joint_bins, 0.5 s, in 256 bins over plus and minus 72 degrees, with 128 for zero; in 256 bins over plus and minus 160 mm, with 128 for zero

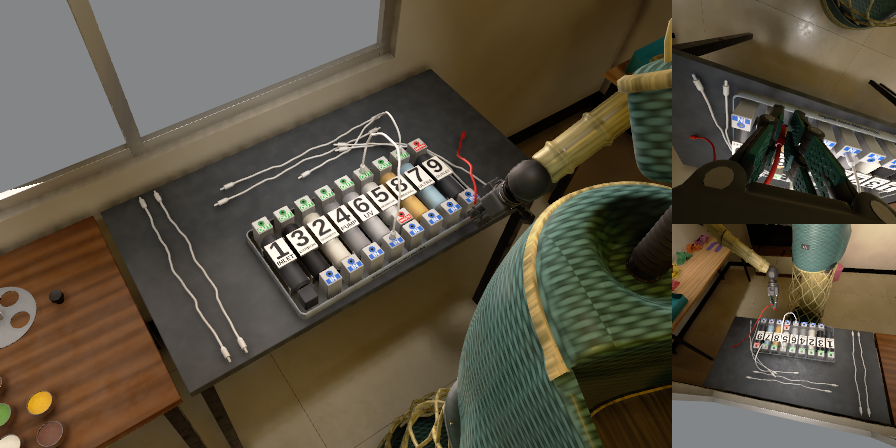R joints 105 36 43 138 -136 -56 95, 513 -90 165, 32 13 -94, -37 93 0, 12. Torso joints 826. Base. Camera -213 464 1295, 56 -14 -82, -22 -98 2

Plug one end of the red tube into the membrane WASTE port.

123 103 141 108 145 128 131 1 128 128 128 128
